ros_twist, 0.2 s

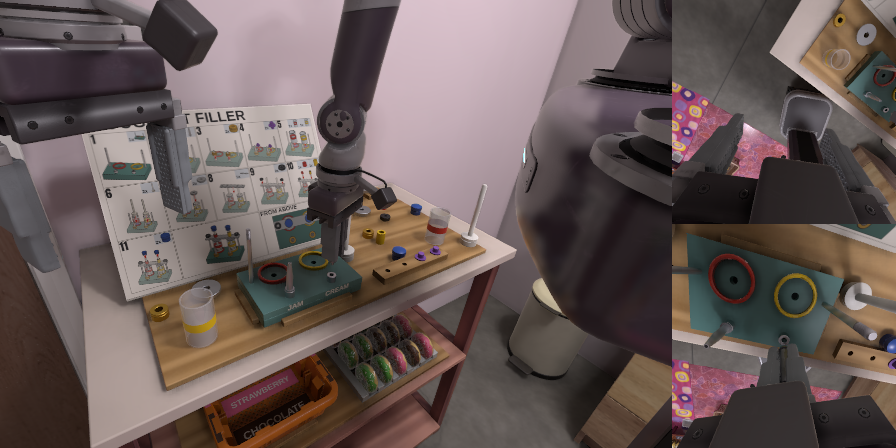R 390 -63 108, 0 -1 -100, 0 -100 1, 10. L 407 253 300, 0 0 -100, 0 -100 0, 94. Base. Camera 148 371 438, 42 -76 -49, -85 -52 7

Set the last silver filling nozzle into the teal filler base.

right_twist: {linear: {x: 0.000, y: 0.000, z: 0.000}, angular: {x: 0.00, y: 0.00, z: 0.00}}
right_gripper: {position: 0.007}
left_twist: {linear: {x: 0.000, y: 0.002, z: 0.000}, angular: {x: 0.00, y: 0.00, z: 0.00}}
left_gripper: {position: 0.094}
cmd_vel: {linear: {x: 0.000, y: 0.000}, angular: {z: 0.00}}
